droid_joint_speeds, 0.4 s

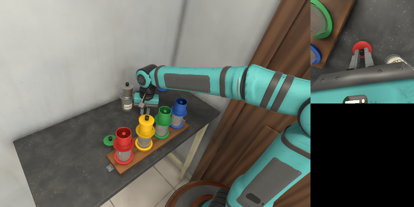R joints -19 -5 117 0 68 49, 552 165 25, 0 0 -100, 50 86 0, 14. Camera 32 492 613, 62 -46 -63, -51 -85 12

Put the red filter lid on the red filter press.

[-0.03, -0.08, -0.21, 0.00, 0.29, 0.03, 1.00]
